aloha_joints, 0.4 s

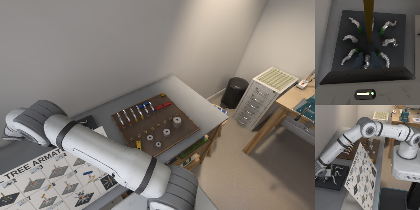R joints -35 65 65 -31 68 -49, 645 273 55, 9 -52 -85, -98 -17 0, 25. Torso joints 529. Base. Camera -10 104 781, 57 -39 -72, -57 -82 0
[-0.604, 1.135, 1.134, -0.545, 1.187, -0.854, 0.23, 0.529, 0.000, 0.000, 0.000]

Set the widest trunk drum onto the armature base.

[-0.611, 1.118, 1.122, -0.533, 1.217, -0.859, 0.23, 0.529, 0.000, 0.000, 0.000]
